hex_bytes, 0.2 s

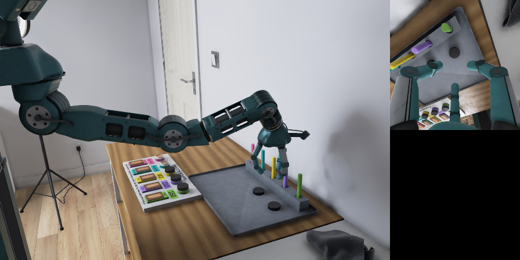R 223 475 957, 0 100 0, -65 0 -76, 57, tips 0 -37 152, 32 18 152, -33 19 153. Base. Camera 618, -2 32 95, 100 6 0

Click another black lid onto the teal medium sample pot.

8048008328008008009CD800800800800800800800800800800800800
